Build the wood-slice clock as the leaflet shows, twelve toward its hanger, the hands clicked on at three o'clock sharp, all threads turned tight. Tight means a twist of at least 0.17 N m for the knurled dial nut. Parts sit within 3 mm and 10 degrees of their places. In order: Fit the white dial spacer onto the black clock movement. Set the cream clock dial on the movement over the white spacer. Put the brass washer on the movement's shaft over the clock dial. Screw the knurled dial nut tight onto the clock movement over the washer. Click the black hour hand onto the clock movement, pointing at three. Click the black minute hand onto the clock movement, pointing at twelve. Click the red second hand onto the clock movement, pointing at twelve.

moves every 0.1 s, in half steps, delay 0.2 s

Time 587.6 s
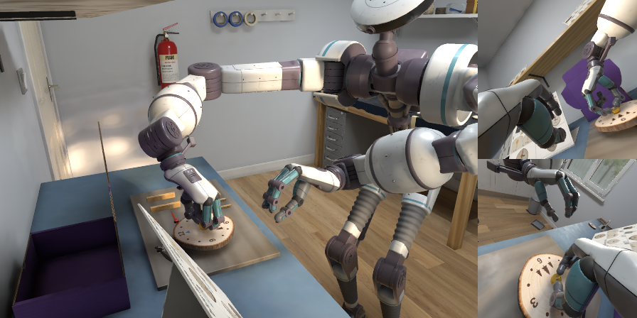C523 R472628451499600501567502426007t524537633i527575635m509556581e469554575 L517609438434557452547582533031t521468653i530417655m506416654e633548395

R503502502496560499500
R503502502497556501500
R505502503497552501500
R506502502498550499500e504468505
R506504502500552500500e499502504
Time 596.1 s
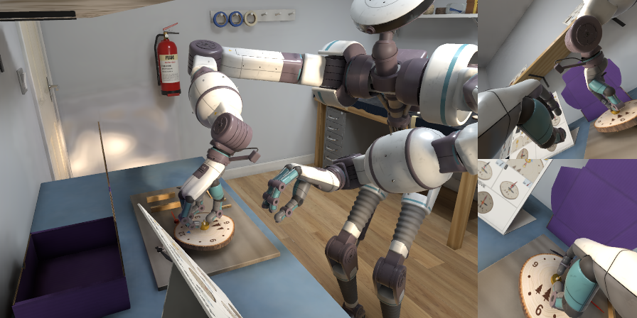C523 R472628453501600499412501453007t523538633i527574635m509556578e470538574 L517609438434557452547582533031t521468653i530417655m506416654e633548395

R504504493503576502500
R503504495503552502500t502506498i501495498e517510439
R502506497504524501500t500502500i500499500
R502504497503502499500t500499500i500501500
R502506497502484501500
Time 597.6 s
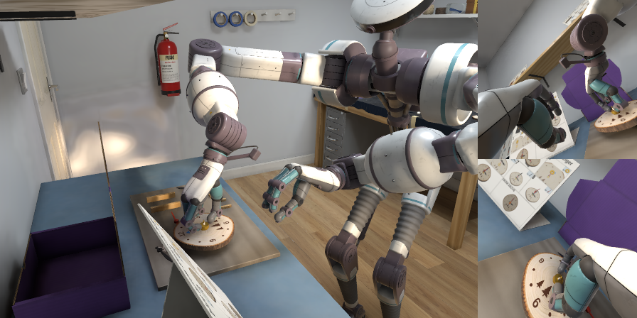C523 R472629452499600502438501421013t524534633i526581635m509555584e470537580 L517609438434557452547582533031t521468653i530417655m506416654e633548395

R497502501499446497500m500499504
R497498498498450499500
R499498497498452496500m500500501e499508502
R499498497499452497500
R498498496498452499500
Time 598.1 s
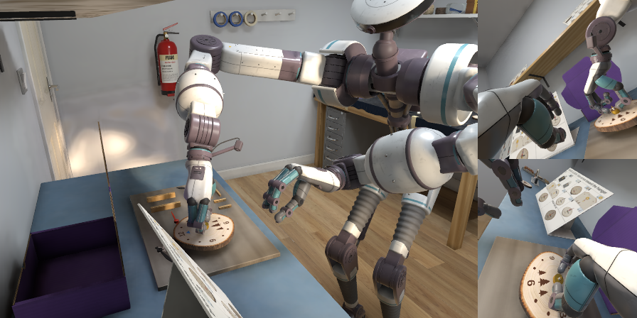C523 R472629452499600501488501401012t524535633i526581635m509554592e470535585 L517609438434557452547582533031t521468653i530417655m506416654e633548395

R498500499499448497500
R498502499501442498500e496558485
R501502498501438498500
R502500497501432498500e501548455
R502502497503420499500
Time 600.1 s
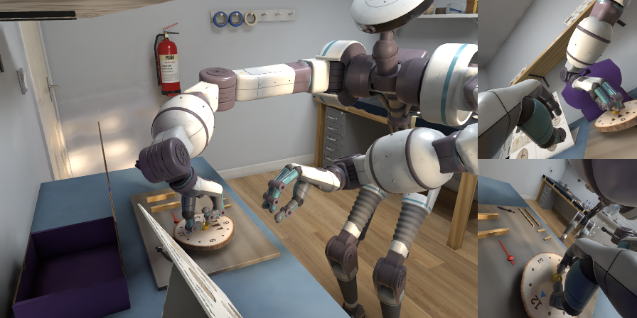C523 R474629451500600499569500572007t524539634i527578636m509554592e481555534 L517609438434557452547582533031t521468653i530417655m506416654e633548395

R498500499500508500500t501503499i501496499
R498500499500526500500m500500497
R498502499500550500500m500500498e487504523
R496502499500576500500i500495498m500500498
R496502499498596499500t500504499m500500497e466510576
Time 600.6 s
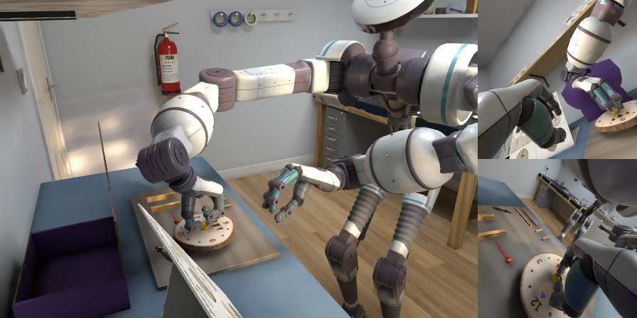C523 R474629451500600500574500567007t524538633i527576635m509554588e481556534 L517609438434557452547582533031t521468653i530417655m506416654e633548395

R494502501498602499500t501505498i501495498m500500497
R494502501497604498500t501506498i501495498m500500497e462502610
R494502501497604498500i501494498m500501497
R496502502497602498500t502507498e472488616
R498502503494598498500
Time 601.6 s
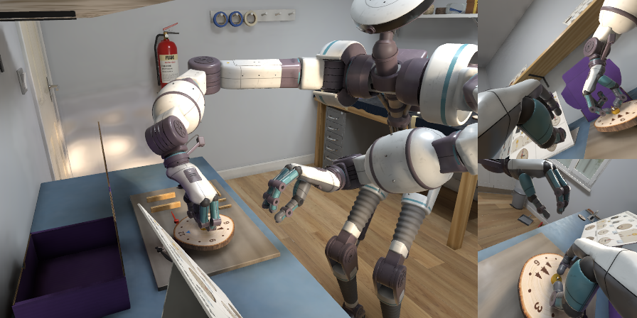C523 R472629451499600501554501416007t524538633i527575635m509555581e468550579 L517609438434557452547582533031t521468653i530417655m506416654e633548395

R503502502497552501500
R503502502498548499500
R503502502500548500500
R503504502500548500500e504478498
R506504502500550500500e496520509
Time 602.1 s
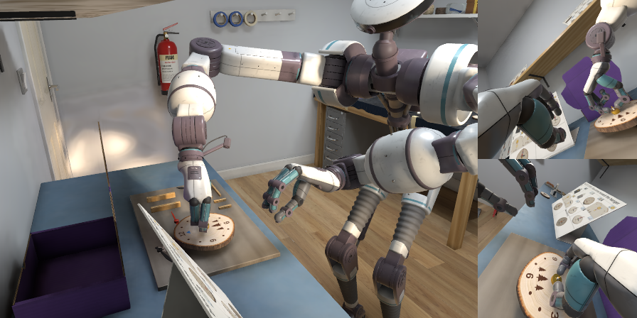C523 R472629451500600500503500400007t523538633i527575635m509555579e470535584 L517609438434557452547582533031t521468653i530417655m506416654e633548395

R504504501500552500500e492548509
R503504502499554502500
R504502501499562502500
R506504499500574500500
R504504501502582501500e504502440
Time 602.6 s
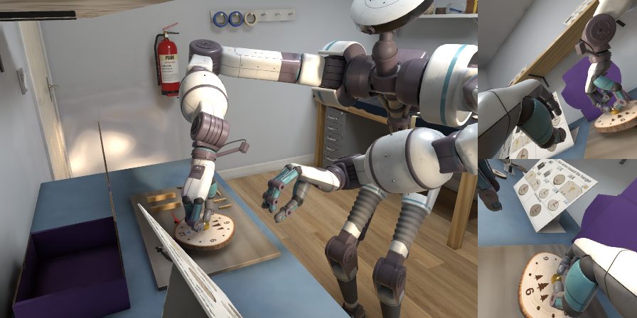C523 R472629452501600500456500410007t524538633i527575635m509555579e469538585 L517609438434557452547582533031t521468653i530417655m506416654e633549395

R506504499502592501500
R504504498502600501500e513498405
R504504498502602501500
R505504496503596502500e523510395
R505504496503578502500
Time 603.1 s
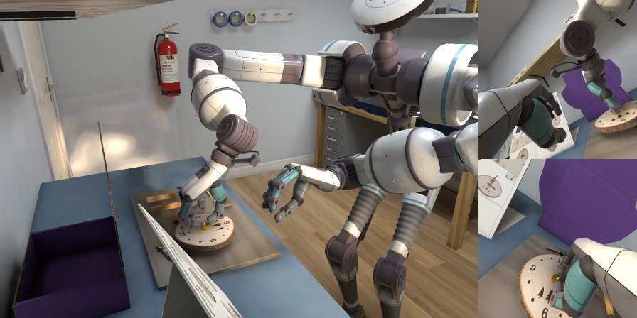C523 R472629453501600499408501460007t523538633i527575635m509555579e470540570 L517609438434557452547582533031t521468653i530417655m506416654e633548395

R503502495503554502500t502506498i501495498
Rt500502499i500499499
R501504496502502501500t500499500i500501500
R499504497502484501500
R499502497502464501500t501498500i500501500e493486529
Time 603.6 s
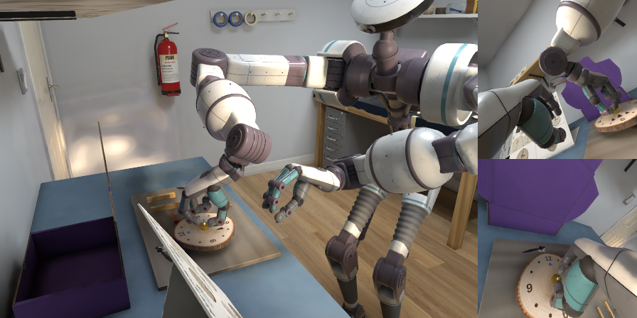C523 R473628453500600499404500529007t523538633i526575635m509555579e474543553 L517609438434557452547582533031t521468653i530417655m506416654e633548395

R498502499500432500500t500498500i500501500
R500500500501408498500t500496500i499504500e481482586
R499500502498398499500t500497500
R497498501498398499500t500499500i499504500m500500501e482494601
R497498501498402499500i500502500m500499507
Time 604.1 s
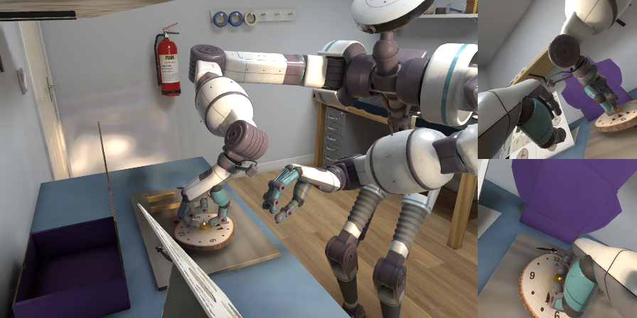C523 R473629452500600501402500481011t523535633i526578635m509555579e471540564 L517609438434557452547582533031t521468653i530417655m506416654e633548395

R498498499497408498500t501501500m500498509e495490572 Le500500500
R498500499497422498500m500499509e499482548
R498496499498438496500m500500507
R498500499498444496500
R496502499498446496500m500501503
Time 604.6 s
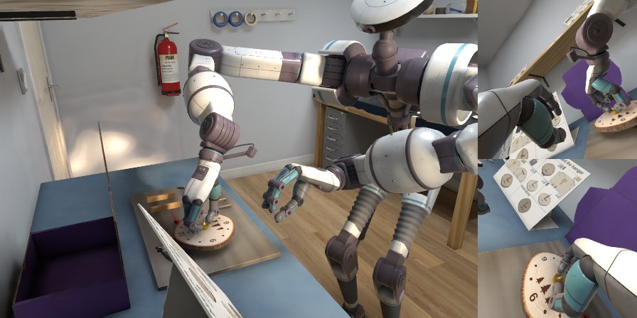C523 R472629452498600502446500416013t524535633i526582635m509554587e469537583 L517609438434557452547582533031t521468653i530417655m506416654e633548395

R497498498498448496500
R499498497498450499500e499514502 Le501500498
R499500497498450499500e496520495
R499498497499450497500
R499496497499446497500
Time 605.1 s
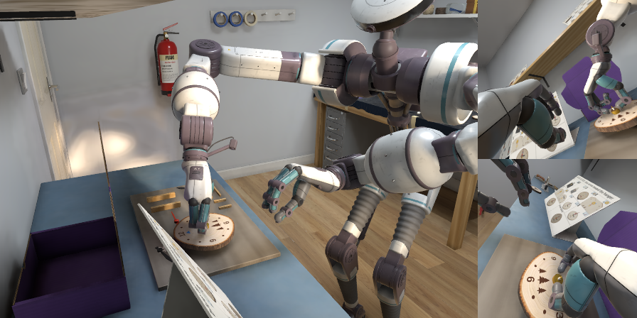C523 R472629451499600500500500400013t524535633i526582635m509555593e469538585 L517609438434557452547582533031t521468653i530417655m506416654e633548395

R500502500501440498500e497556476
R501502498501438498500
R502500497501428498500
R502502497503416499500e508540421
R502500497503406499500
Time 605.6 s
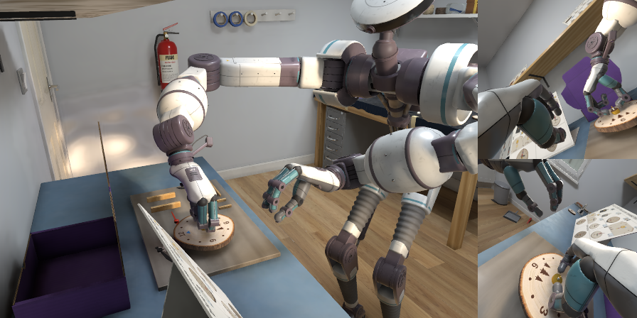C523 R472629451499600500546500411013t524535633i526582635m509555593e468550581 L517608438434557452547582533031t521468653i530417655m506416654e633548395

R504498498503400499500e521518391
R503502499504396501500
R504500498504396501500e536500382
R506500499506396502500i500499500
R504498501505396503500e540488394
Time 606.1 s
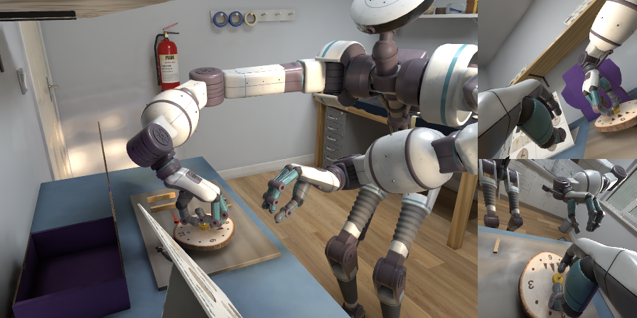C523 R473629451500600498599500486013t524535633i526582635m509555593e472559557 L517609438434557452547582533031t521468653i530417655m506416654e633548395

R503498502505408503500
R502496501505430503500
R501500503505454503500t500503500i500496500e516488465
R500500500503478502500t500505500i501495500
R500498500503492502500t500504500i501495500
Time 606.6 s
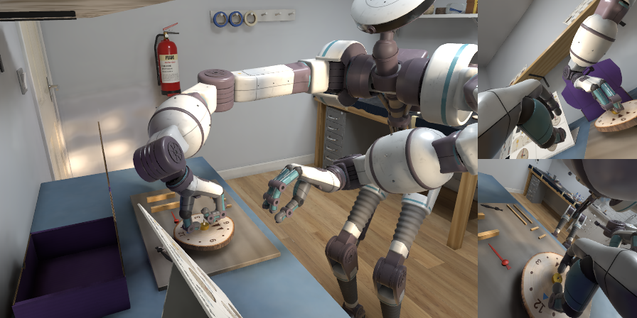C523 R474629451501600498575500566012t524535633i526581635m509555593e480557536 L517609438434557452547582533031t521468653i530417655m506416654e633548395

Rt500503500i500500499
Rt500499499i500498499
Rt500501498i500496498m500500498
Rm500500496
R498500499500512500500t500502499i501495499
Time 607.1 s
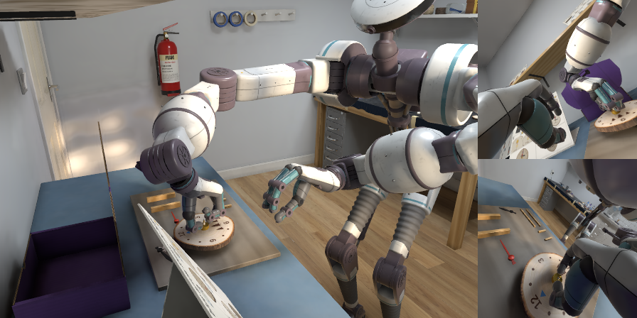C523 R474629451500600500567500574007t524538633i526578635m509555593e482555533 L517609438434557452547582533031t521468653i530417655m506416654e633548395

R498500499500532500500m500500496
R497502498500558500500e485508533
R497502498498584499500
R496502499497598501500t501503499m500500498e464510582
R494502498498604499500t501504499
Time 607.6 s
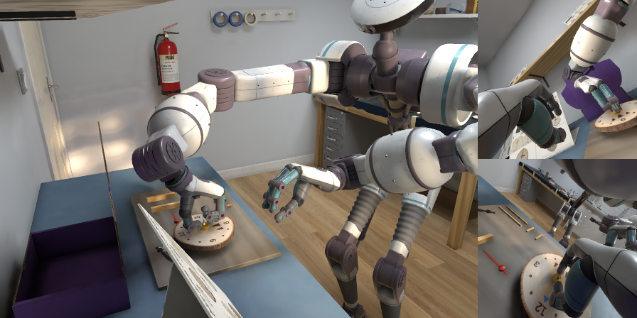C523 R474629451499600501583500556007t524538633i527576635m509555587e480557536 L517609438434557452547582533031t521468653i530417655m506416654e633548395

R494502501497604498500i500495499m500500498e463502608
R494502501497604498500t501506498i500494498m500500498
R495502504494604498500t502507498i501494498m500500497e471484618
R497502505494600498500
R498502503494592498500t502508497i501493497m500500498
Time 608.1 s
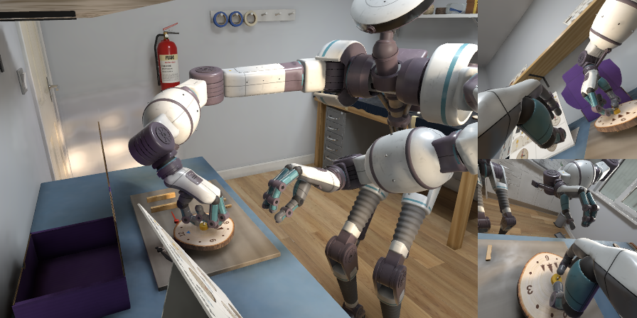C523 R473629450499600502594502465007t524538633i527575635m509555585e471557561 L517609438434557452547582533031t521468653i530417655m506416654e633548395

R499502502494580498500e493466575
R501502503496570499500t502509496m500501498
R501502503497564498500e501444537
R502502504497556498500i501492497m500501498
R502502504497550501500
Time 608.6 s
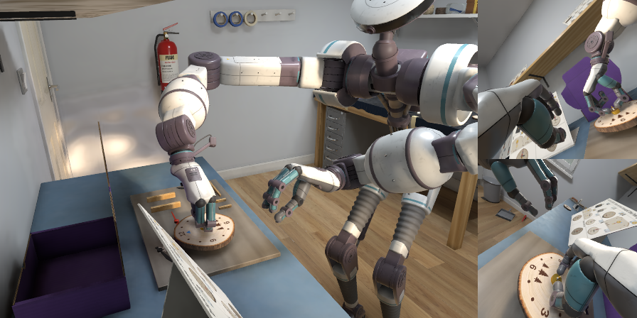C523 R472629451499600501533501406007t524538633i527575635m509555581e468548582 L517609438434557452547582533031t521468653i530417655m506416654e633548395

R503502502499548502500
R503502502500548500500e506464499
R503504502500550500500e499502504
R503504502500552500500
R503502502500554500500
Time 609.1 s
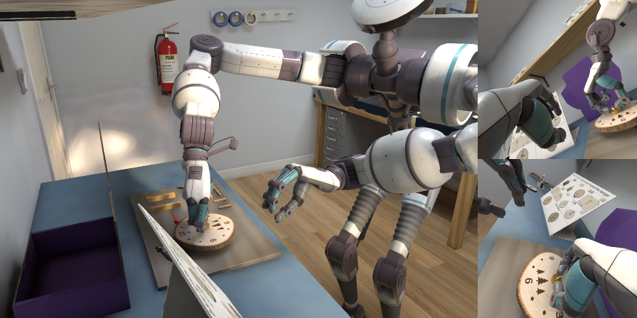C523 R472629451500600500486500401007t523538633i527575635m509556580e470534585 L517609438434557452547582533031t521468653i530417655m506416654e633548395

R504502501500558500500
R504502501499568502500
R504502501501576503500e502506453
R506504499502584501500e506500430
R506504499502594501500e512500411
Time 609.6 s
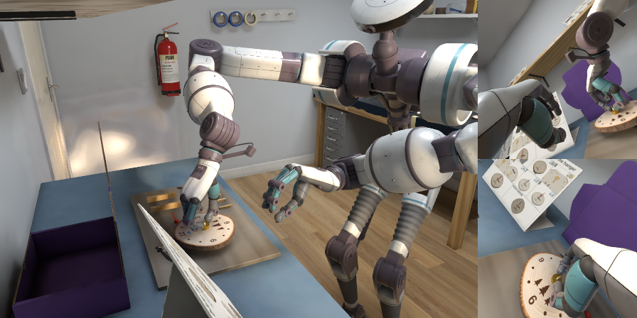C523 R472629452501600499434500425007t523538633i527575635m509556580e469537583 L517609438434557452547582533031t521468653i530417655m506416654e633548395

R506504499502602501500e517502396
R505504496502604501500
R505502496503590502500e523512402
R505504496504568501500i501493497m500500499
R503504495504540501500t501504499i500497499
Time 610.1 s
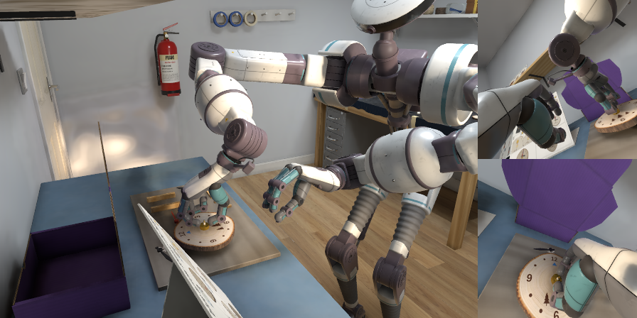C523 R473629453501600498400501505007t523538633i527575635m509556580e472539562 L517608438434557452547582533031t521468653i530417655m506416654e633548395

R501504496t500499500i500500501m500500501
R501504496502494501500i500501500m500500501
R499504497502476501500e498490511
R498502499500448500500t500498500i500501500
R498502499500418500500t500497500i500501500e481484579
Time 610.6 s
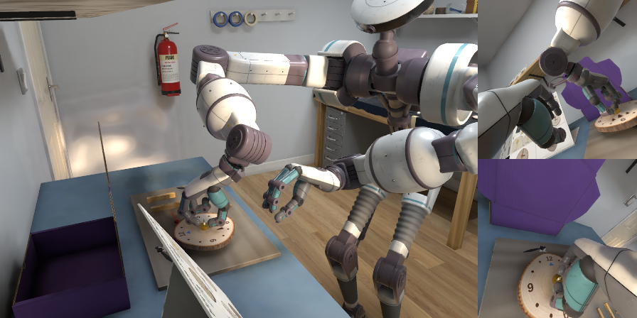C523 R473629452500600500403500524008t523537633i526576636m509556580e474540552 L517609438434557452547582533031t521468653i530417655m506416654e633548395

R499500502500398500500t500496500i499504500
R499498502498392499500t500498500e481496607
R497498501497396498500t501500500i500504500m500499506e486498599
R498498499497406498500t501501500m500500507
R498500499497414498500t501501500m500500507e498484557
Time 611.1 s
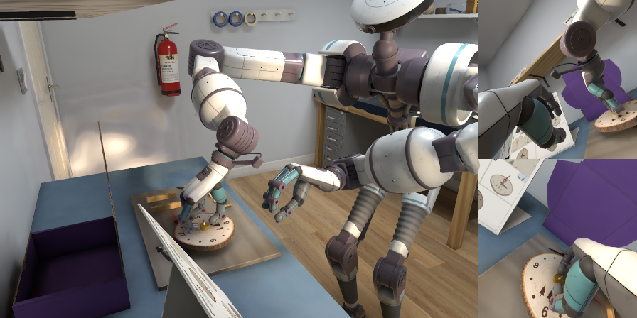C523 R472629452499600501417500444014t523534633i526580636m509556580e470537571 L517609438434557452547582533031t521468653i530417655m506416654e633548395

R498498499497430498500m500500506
R498496499497444498500m500499506
R498500499499448497500
R497498498499450497500e500498507
R497498498499452497500i500499500
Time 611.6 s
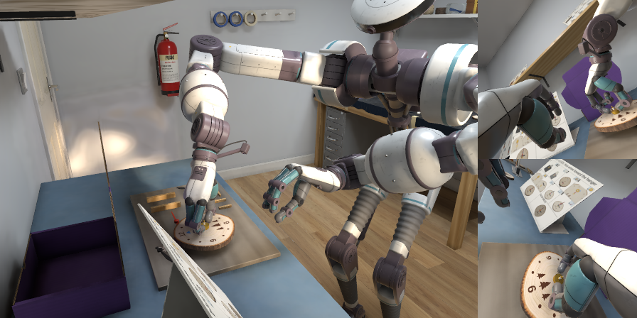C523 R472629452499600501471501404013t524535633i526582636m509555591e470534584 L517609438434557452547582533031t521468653i530417655m506416654e633548395

R499498497498452499500e491550510
R499500497498450499500e490580515
R498502499499450497500e492590504
R498500499499450497500e496578495
R500502500501450498500
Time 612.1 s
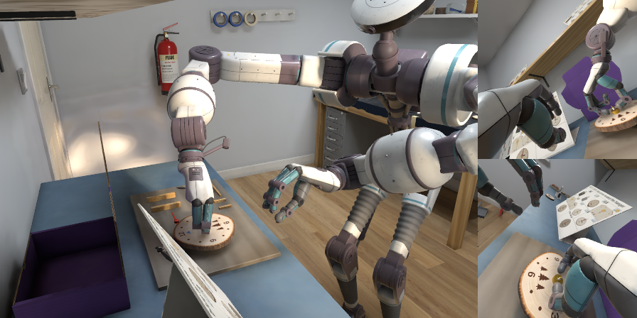C523 R472629451499600500518500402013t524535633i526581636m509555592e468543586 L517609438434557452547582533031t521468653i530417655m506416654e633548395

R501500498501458498500t500503500i500497500
R501498498500476500500t500505500i500495500
R500500500500490500500i500495500
Rt500499500i501495500
Rt500497500i501495500
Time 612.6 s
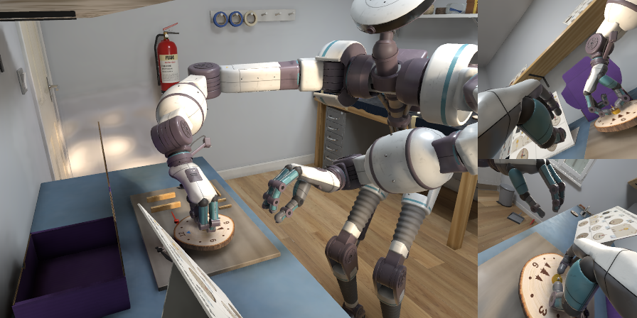C523 R472629451499600500550500414008t524537633i526577636m509555592e468556582 L517609438434557452547582533031t521468653i530417655m506416654e633548395

Rt500501499i500497499
Rt500503499i500498498m500500497
Rt500505499i500497498m500499496
R500502500500510500500t501506498i501496498
R500502500500528500500i501495498m500500496
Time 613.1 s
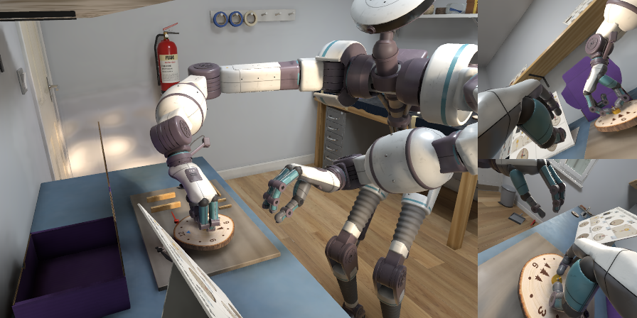C523 R472629451500600500551500414007t524537633i527574635m509555591e468557582 L517609438434557452547582533031t521468653i530417655m506416654e633548395

R499502502500542500500t501506498i501494498m500500496e499468523
R501502503500550500500t501507498m500500496
R501502503500554500500t501507497i501493497m500500497
R501502503498556499500
R501502503498554499500t501509496i501492496m500501497
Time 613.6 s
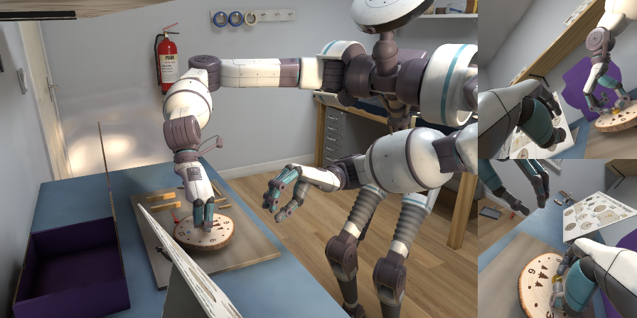C523 R472629451500600501520501402007t523537634i527574636m509554585e468551586 L517609438434557452547582533031t521468653i530417655m506416654e633548395

R502502501500554500500e499508512
R502502501499554502500m500501497e498544511
R502502501499560502500e498574506
R503502502500574500500e499572490
R502502501500578500500
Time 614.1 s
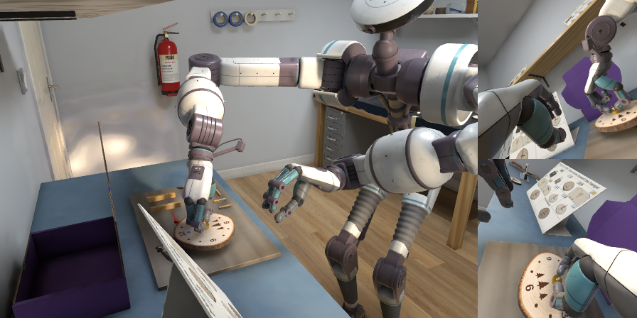C523 R472629452500600500468500405007t523537634i527574635m509555581e468550589 L517609438434557452547582533031t521468653i530417655m506416654e633548395

R503502499501564503500
R504502501501544503500t501506498i501495498m500500499
Rt500501500i500499500m500500499
R503502499502498501500t500499500i500501500m500500501
R501502498502482501500m500500501
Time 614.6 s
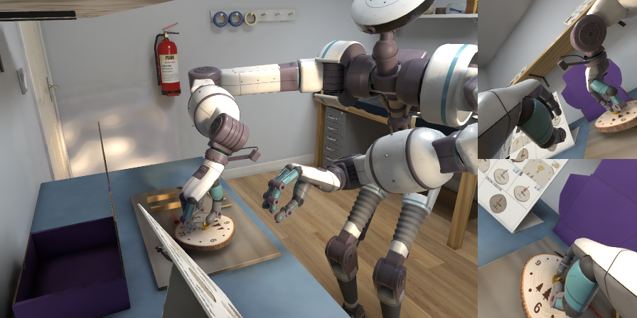C523 R472629452500600499423500436007t523537634i527575636m509556579e468560584 L517609438434557452547582533031t521468653i530417655m506416654e633548395

R500502500502466501500t500498500i500501500
R500500500500446500500t500498500i500502500e499478531
R498500499500430500500t500495500i499504500
R498498499500428500500t500497500i499504500
R498502499499434497500t501500500i500504500m500499504e500492514
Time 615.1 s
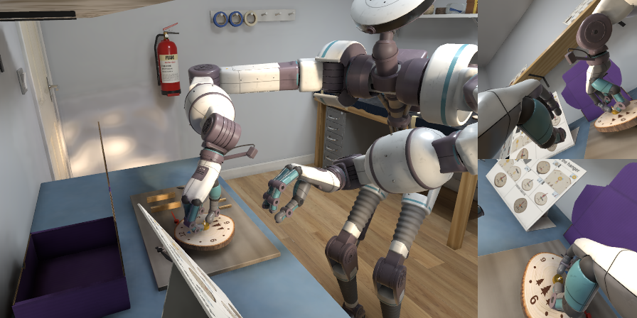C523 R472629452499600501447500415011t523535633i526577636m509555580e468559587 L517609438434557452547582533031t521468653i530417655m506416654e633548395

R499498497499440497500m500500507
R498496496498440499500t501502500m500500507
R499500497498440499500m500500507
R498500499499440497500m500499506
R501500498501438498500e504558476
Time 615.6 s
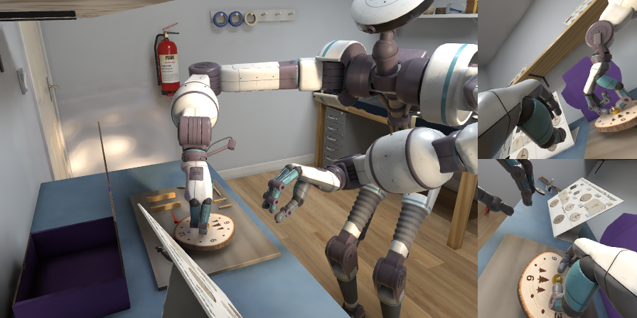C523 R472629451499600500506500400013t524535633i526582636m509555587e468557590 L517609438434557452547582533031t521468653i530417655m506416654e633548395

R501500496501432498500e509586458
R502502497501422498500e516600436
R501500498501412498500e520576417
R503504499503404499500
R504500498504404501500
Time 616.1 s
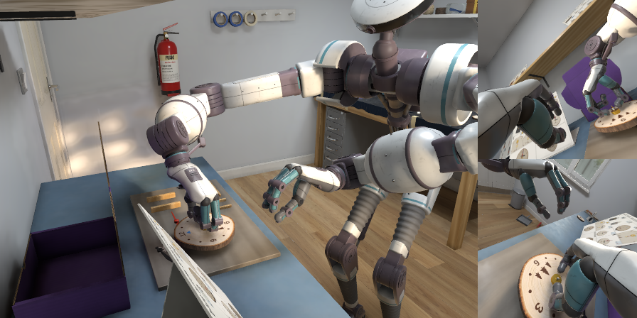C523 R472629451499600499566500425012t524535633i526582636m509554592e470574581 L517609438434557452547582533031t521468653i530417655m506416654e633548395

R505498496504420501500
R502498497504444501500t500502500i500497500e515484428
R500498500504470501500t500504500i500495500
Rt500504500i500495500
R502500501502498501500i500495500
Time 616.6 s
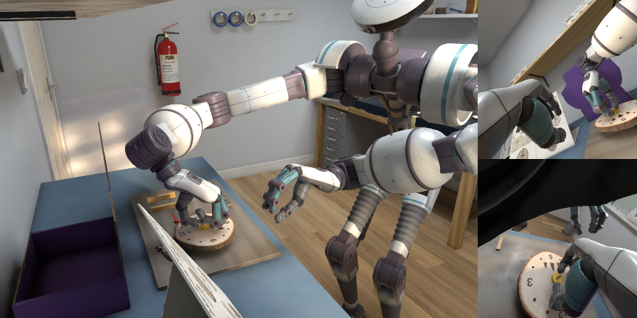C523 R473629450500600499599500485011t524536633i526580636m509554592e474578558 L517609438434557452547582533031t521468653i530417655m506416654e633548395

Rt500502500i500500499
R500500500t500498499i500499499
Rt501501498i501496498m500500499
Rt501502498i501494498m500500497
Ri501496499
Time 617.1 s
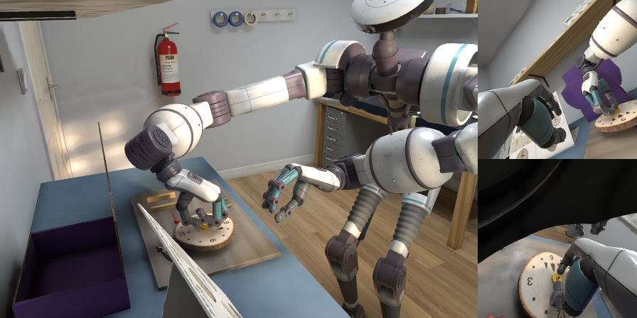C523 R473629451500600500599500487007t524538633i526576635m509554592e475577556 L517609438434557452547582533031t521468653i530417655m506416654e633548395

R500500500500506500500i500495499m500500497
R500500500500526500500t500505498i501495498
R497500501500550500500i501494498m500500498
R496502502498578499500t500507498e481506586
R496502502498594499500
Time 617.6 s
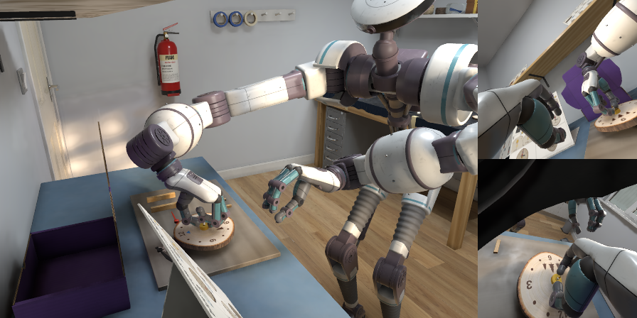C523 R473629450499600501596501474007t524537633i527575635m509554588e474577558 L517609438434557452547582533031t521468653i530417655m506416654e633548395

R498500503496592499500t501508497i501493497m500500499e483488604
R499502502496586499500
R499502502496580499500t502509496i501491496m500500499e491478574
R501502503496574499500
R501502503496570499500t502511496i502490496m500500499
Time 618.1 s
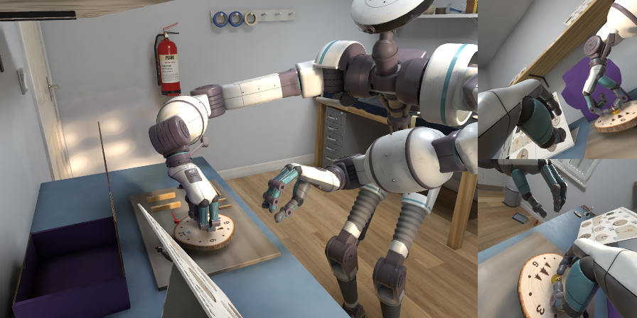C523 R472629451499600502553502416006t523538633i527575635m509554587e470576581 L517609438433557452547582533031t521468653i530417655m506416654e633548395

R502502504497570498500e501508534
R503502502497570501500t502512496i502489495m500500499e507540519
R502502501499572502500e508546506
R503502502499574502500t503513495i502488494m500500499
R503502502499578502500
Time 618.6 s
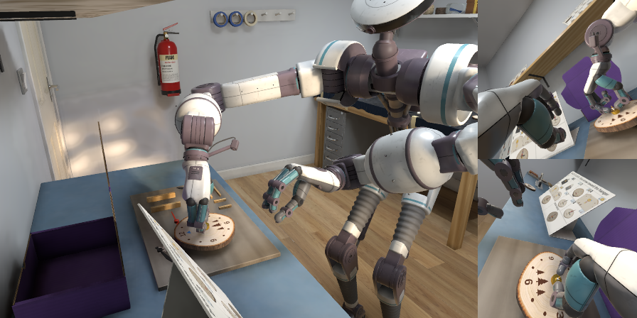C523 R472629451500600500482500402006t523538634i527574636m509554586e470576591 L517609438434557452547582533031t521468653i530417655m506416654e633548395

R503502499499580502500t503514494i502487493m500501499
R503502499500576500500e505512450
R503502499502570501500t504515493i503486492m500500499
R504502498501560503500
R504502498501548503500
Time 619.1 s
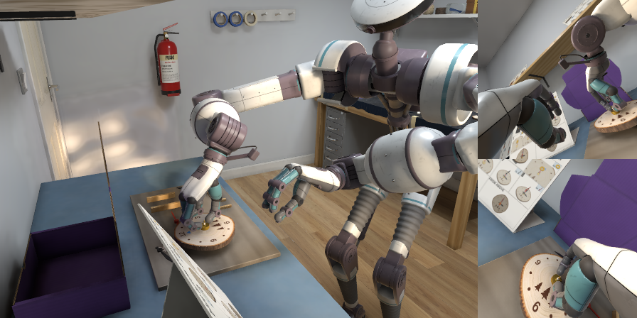C523 R472629452501600499426500433006t523538634i526574636m509555584e471582585 L517609438434557452547582533031t521468653i530417655m506416654e633548395

R502502497502534501500t504516492i503484491m500500499e504502459
R502502497502522501500
R502502497502512501500t503518492m500500498
Ri504483490
Rt504519491
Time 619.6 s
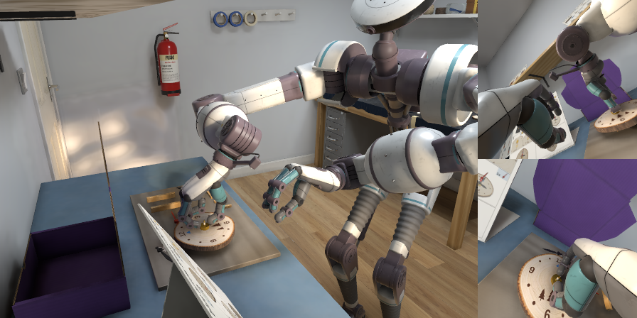C523 R472629453500600499405500468006t523538634i526574636m509555583e472584575 L517609438434557452547582533031t521468653i530417655m506416654e633548395

Ri503482489m500501499
hold
Rt502513494i495486492
R502506494502498501500t503503499i491497498m500499500
R502506497502494501500t504499501i495502501m500499501
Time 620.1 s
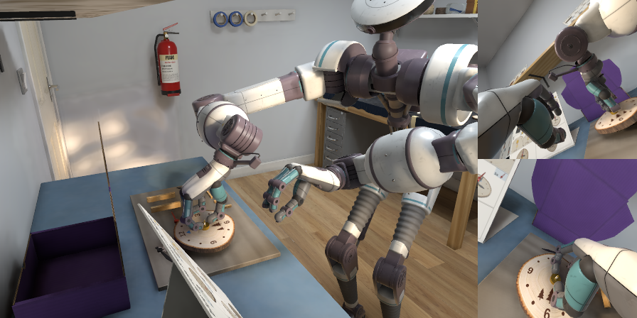C523 R472628453500600499405500469004t521538633i540571635m509555581e472584574 L517608438434557452547582533031t521468653i530417655m506416654e633548395

R503504499501484498500t503499500i500502500
R503504499501468498500t502498500i500502500
R500502500500444500500t500498500i499502500e492486555
R498500499500422500500t500496500i498506500m500500504
R497498501498412499500i497506500m500500507
